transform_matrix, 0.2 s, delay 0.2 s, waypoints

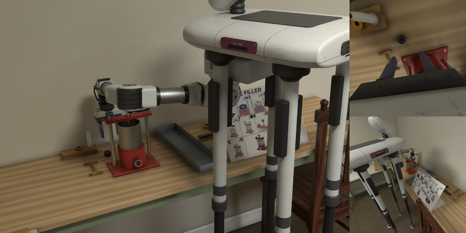R 714 227 123, 0 0 -100, -34 -94 0, 60. Base. Camera -789 1124 894, 70 -60 -38, -66 -75 -5
matrix: 0.940 -0.341 -0.001 0.714 -0.341 -0.940 -0.002 0.227 0.000 0.003 -1.000 0.123; gripper: 0.060
base: 0.000 0.000 0.000

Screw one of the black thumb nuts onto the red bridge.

matrix: 0.941 -0.337 0.003 0.734 -0.337 -0.941 0.003 0.223 0.002 -0.004 -1.000 0.073
